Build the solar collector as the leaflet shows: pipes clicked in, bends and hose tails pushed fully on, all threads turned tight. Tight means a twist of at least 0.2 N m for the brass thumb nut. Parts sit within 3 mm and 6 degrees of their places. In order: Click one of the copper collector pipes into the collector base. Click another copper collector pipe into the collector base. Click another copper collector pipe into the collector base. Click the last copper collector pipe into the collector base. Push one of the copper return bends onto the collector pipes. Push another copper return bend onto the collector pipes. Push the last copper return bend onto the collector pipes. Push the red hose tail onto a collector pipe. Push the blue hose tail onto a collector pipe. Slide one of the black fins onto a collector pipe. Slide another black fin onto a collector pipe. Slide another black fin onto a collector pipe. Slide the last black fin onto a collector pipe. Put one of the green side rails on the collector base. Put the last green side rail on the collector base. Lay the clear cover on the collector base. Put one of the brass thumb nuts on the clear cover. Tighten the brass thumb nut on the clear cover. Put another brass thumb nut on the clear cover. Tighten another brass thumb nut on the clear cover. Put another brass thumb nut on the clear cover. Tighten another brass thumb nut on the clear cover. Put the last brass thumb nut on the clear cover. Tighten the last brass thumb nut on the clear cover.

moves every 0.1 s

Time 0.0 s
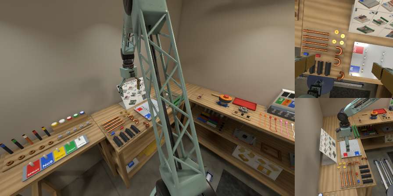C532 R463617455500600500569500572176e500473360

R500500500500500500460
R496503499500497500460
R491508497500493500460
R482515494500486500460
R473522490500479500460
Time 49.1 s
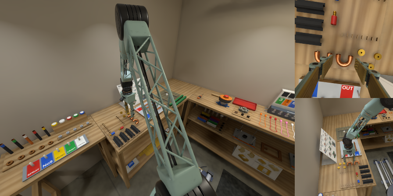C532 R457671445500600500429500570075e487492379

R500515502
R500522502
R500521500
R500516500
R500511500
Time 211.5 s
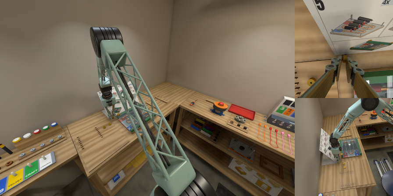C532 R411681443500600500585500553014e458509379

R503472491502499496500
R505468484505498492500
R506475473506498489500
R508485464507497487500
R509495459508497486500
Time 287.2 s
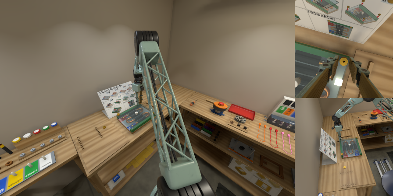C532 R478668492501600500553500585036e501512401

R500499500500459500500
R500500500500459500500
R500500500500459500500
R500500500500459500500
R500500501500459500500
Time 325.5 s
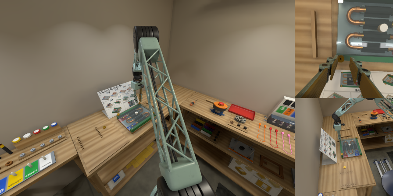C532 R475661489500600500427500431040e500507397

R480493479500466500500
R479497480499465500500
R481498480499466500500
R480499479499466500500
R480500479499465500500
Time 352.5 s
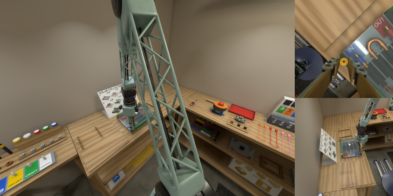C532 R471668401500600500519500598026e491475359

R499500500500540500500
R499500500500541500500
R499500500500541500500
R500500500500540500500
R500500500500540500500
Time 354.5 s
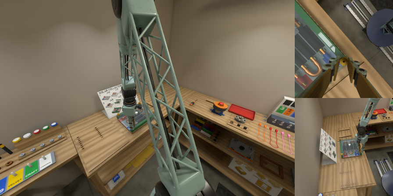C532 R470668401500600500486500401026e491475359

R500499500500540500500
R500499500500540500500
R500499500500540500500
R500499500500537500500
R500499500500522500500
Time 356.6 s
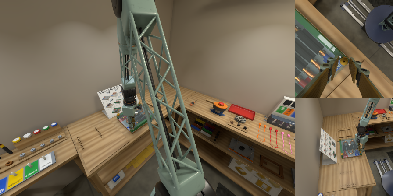C532 R470668401500600500492500400036e491475359

R500501500499459500500
R500500500499459500500
R500500500500459500500
R500500500500459500500
R500500500500459500500
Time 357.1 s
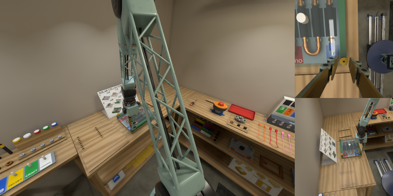C532 R470668401500600499564499423036e491475359

R500501500500459500500
R500500500500459500500
R500500500500460500500
R500500500500460500500
R500500500500459500500
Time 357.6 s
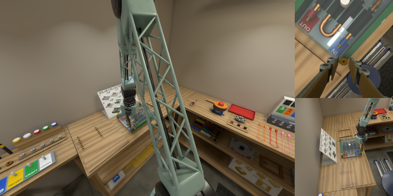C532 R470668401500600499599499488036e491475359

R500500500500459500500
R500500500500459500500
R500500500500459500500
R500500500500459500500
R500500500500459500500
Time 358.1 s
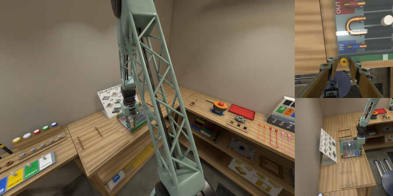C532 R470668401501600500580500561036e491475359

R500500500500459500500
R500500500500459500500
R500500500500459500500
R500500500500459500500
R500500500500459500500
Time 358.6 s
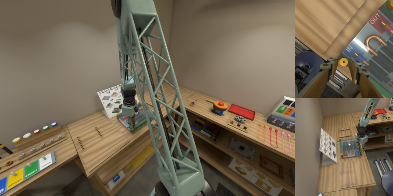C532 R470668401501600500515500599036e491475359

R500500500500459500500
R500499500500459500500
R500500500500459500500
R501500500500459500500
R500500500500460500500
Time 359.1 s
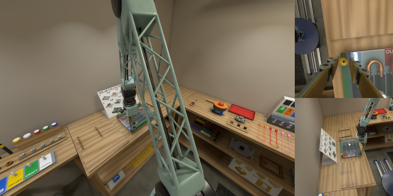C532 R471668401500600500442500581036e491475359

R500500500500460500500
R500500500500459500500
R500500500500459500500
R500500500500461500463
R500500500500471500500
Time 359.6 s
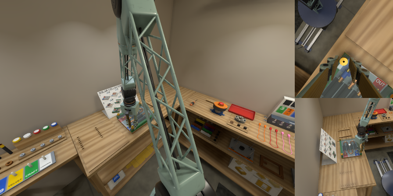C532 R470668401500600500402500521036e491475359

R500500500500483500500
R500500500500493500500
hold
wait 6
R499501500
hold
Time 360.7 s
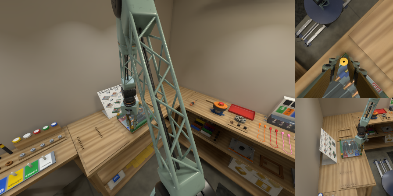C532 R470668401500600500401500512026e491475359

hold
R500501500500516500500
R500501500500533500500
R499501500500540500500
R499501500500541500500
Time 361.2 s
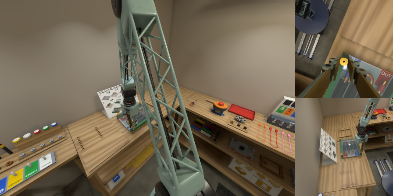C532 R470668401500600500416500554026e491475359

R499501500500541501500
R500501500500540501500
R499501500500540500500
R499501500500541500500
R499501500500541500500
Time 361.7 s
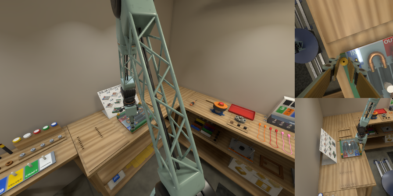C532 R471668401501600500476500597026e491475359

R499501500500540501500
R499501500500540501500
R500501501500540501500
R500501501500540500500
R499501500500541500500
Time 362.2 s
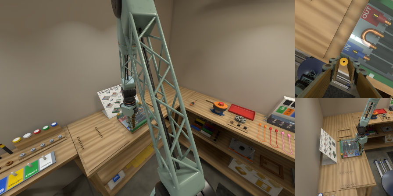C532 R471668401501600500548500588026e491475359

R499501500500542500500
R499501500501542501500
R499501501501542500500
R500501501500542500500
R499500501500542500500
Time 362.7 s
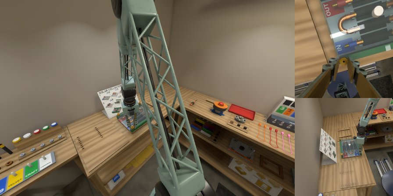C532 R471668401500600499596500528026e491475359

R499500500500542500500
R499500500501542500500
R500500501500542500500
R500500501500542500500
R500500501500542500500
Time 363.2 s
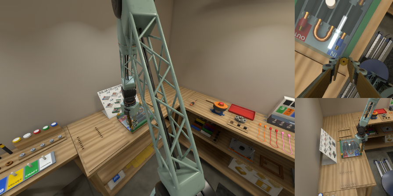C532 R470668401500600499588500452026e491475359

R499500500501542500500
R499500500500542500500
R500500500500541501500
R500500500500541501500
R500500500500542500500
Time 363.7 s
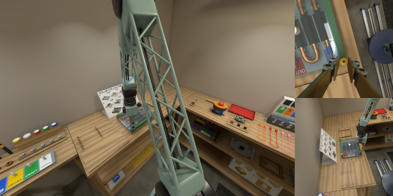C532 R470668401499600500528500404026e491475359

R500500500500542499500
R500500500500541500500
R499500500500541500500
R500500500500541500500
R500500500500542500500
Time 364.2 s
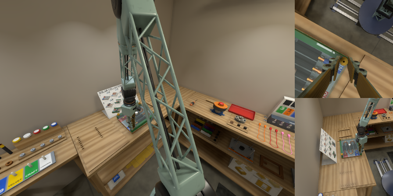C532 R471668401500600500453500412026e491475359

R500500500500542501500
R500500500500532500500
R500500500500515500500
R499500500500504500500
hold
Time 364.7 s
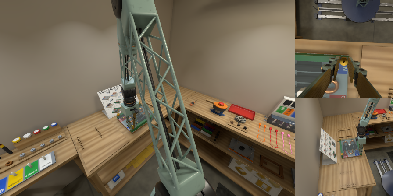C532 R470668401500600500424500435026e491475359

hold
hold
R500500500500483500510
R500500500500466500500
R500500500500459500500
R500500500500459500500
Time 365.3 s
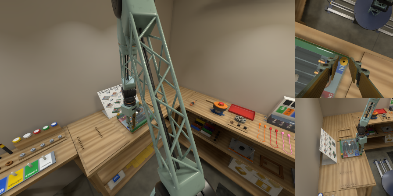C532 R470668401500600500454500411037e491475359

R500500500500459500500
R500500500500459500500
R500501500500460500500
R500501500500460500500
R500500500500459500500
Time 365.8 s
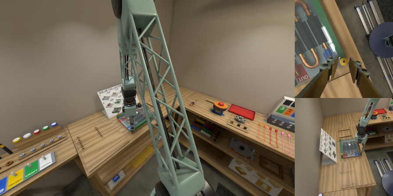C532 R470669401500600500528500404037e491475359

R500500500500458500500
R500500500500458500500
R500500500499458500500
R500500500499458500500
R500500501500459500500
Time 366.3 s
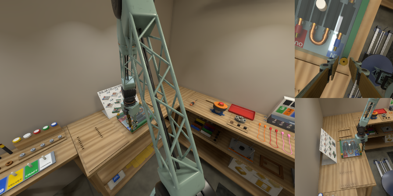C532 R470669401500600499588499453037e491476360

R500500500500459500500
R500500500500458500500
R500500500500458500500
R500500500500458500500
R500500500500458500500
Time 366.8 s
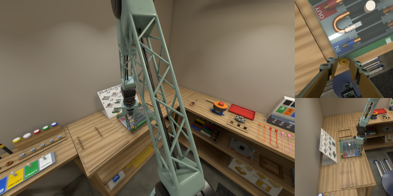C532 R470669401501600499596499528037e491476360

R500500500500458500500
R500500500500458500500
R500500500500458500500
R500500500500459500500
R500500500500460500500
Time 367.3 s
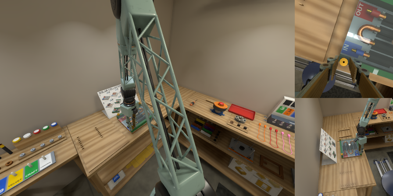C532 R470669401501600500548500588037e490476359

R500500500500460501500
R500500500500460500500
R501500500500460500500
R500500500500460500500
R500500500500459500500
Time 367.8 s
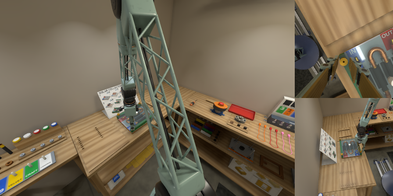C532 R470669401500600500475500597037e491475359

R500500500500459500500
R500500500500460500500
R500500500500460500500
R500500500500460500500
R500500500500460500500
